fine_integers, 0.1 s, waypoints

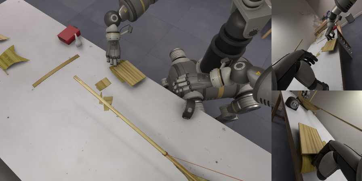R 579 32 766, 2 22 -98, 9 97 22, 0, tips 18 37 67, 16 32 101, 5 37 62, -9 33 56, -19 33 50. L 337 238 855, 31 -7 -95, -92 22 -32, 66, tips 13 0 104, 18 -79 105, 3 -78 105, -11 -79 102, -23 -77 91. Camera 578 566 1466, -8 -48 -87, -99 14 1
57906,3232,76561,1429,31049,3473,0,1793,3684,6744,1601,3204,10059,531,3703,6208,-863,3337,5600,-1863,3275,4988,33715,23830,85489,-18030,22939,-3697,6608,1270,20,10420,1805,-7875,10525,342,-7820,10524,-1100,-7919,10179,-2255,-7695,9092

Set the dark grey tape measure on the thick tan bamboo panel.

57629,2542,74696,1448,31144,3242,0,1728,3688,6709,1503,3414,10143,530,3703,6200,-869,3388,5667,-1859,3276,4979,32144,28181,84818,-18510,24769,-1008,6610,1277,13,10422,1800,-7893,10523,347,-7838,10525,-1096,-7936,10177,-2323,-8022,8945
